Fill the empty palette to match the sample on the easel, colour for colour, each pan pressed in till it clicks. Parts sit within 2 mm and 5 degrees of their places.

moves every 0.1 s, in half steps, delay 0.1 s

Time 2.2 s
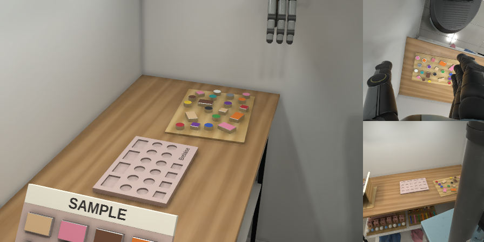C527 R579604624500600500491500400152t500408676i530590678m500590678r470590678e645461565

hold
Ri500503499r500503499
Ri500513494r500513494
Ri500520490r500520490
Ri500528483r500528483
Ri500522485r500522485
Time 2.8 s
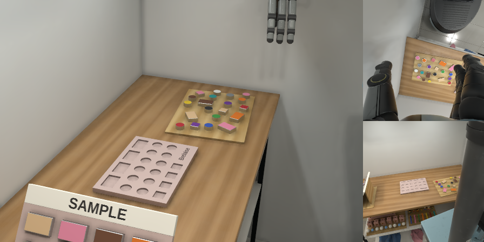C527 R579604624500600500491500400152t500408676i530605671m500590678r470605671e645461565

Ri500512491r500512491
Ri500506494r500506494
hold
hold
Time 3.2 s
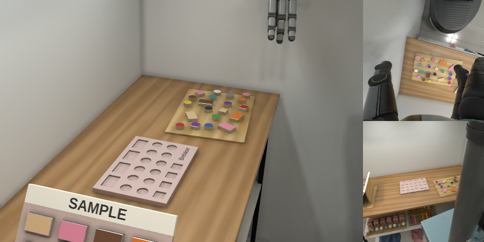C527 R579604624500600500491500400152t500407676i530621660m500590678r470621660e645461565

R496502497500502500500t500504500m500497500
R493508495500504500500t500507500m500493500
R486516489500508500500t500510500m500490500
R480522485500512500500t500511500m500490500
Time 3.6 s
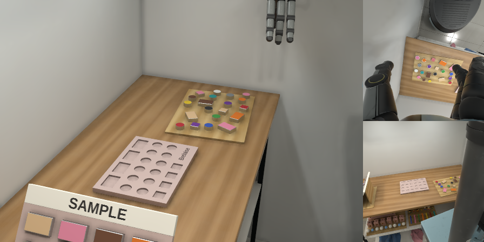C527 R578605624500600500489500401149t500413676i530619662m500585679r470619662e645461565

R473526479500518500500t500510499m500490499
R468532474500522500500t500508499m500490499
R461540469500524500500t500506499m500489499
R453548466500528500500t500506500m500489500
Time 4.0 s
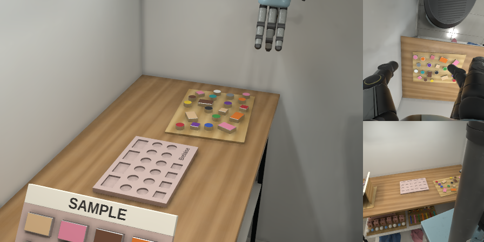C527 R572611619500600500475500403124t500424676i530619662m500571678r470619662e641463569

R447552463500532500500t500507500m500489500
R446552461500532500500t500508500m500489500
R448552461500532500500t500508500m500489500
R448552461500534502500t500509500m500489500
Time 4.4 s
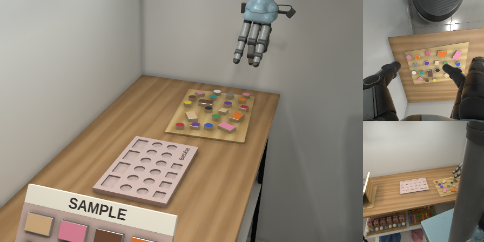C527 R561622611501600500454500411104t500431676i530619662m500558678r470619662e631467574

R447554463500534502500t500509500m500488500
R447554463502532500500t500509500m500488500
R448554461502532500500t500509500m500488500
R448552459500532500500t500509500m500488500
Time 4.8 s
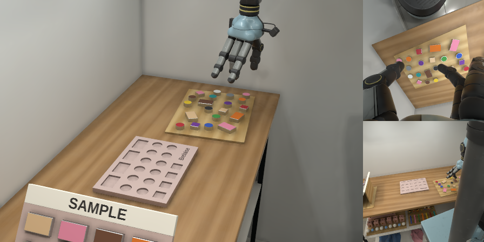C527 R551633604501600500434500425080t500441676i530619662m500544678r470619662e617472578

R450552461500532502500t500509500m500488500
R450552461500532502500t500510500m500488500
R451548464502530500500t500511500m500496500
R457542468502526500500t500511500m500496500
